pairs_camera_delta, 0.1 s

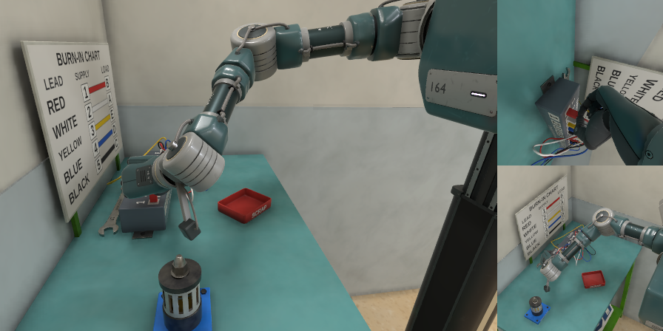R -206 50 606, -11 15 98, -99 11 -13, 0, tips 17 39 106, 19 51 108, 7 45 63, -10 41 57, -21 41 51. Base. Camera 1194, 4 -92 -39

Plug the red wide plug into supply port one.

position x=+3 y=+7 z=+4 rotation rx=+0.2 ry=+0.2 rz=-0.7 grip=+1 thumb thumb_x=+2 thumb_y=+13 thumb_z=-8 index index_x=+3 index_y=-13 index_z=-8 middle middle_x=+0 middle_y=+0 middle_z=-1 ring ring_x=-1 ring_y=+2 ring_z=-1 little little_x=+0 little_y=+0 little_z=+0 | base forward=+0 left=+0 turn_left=+0.0
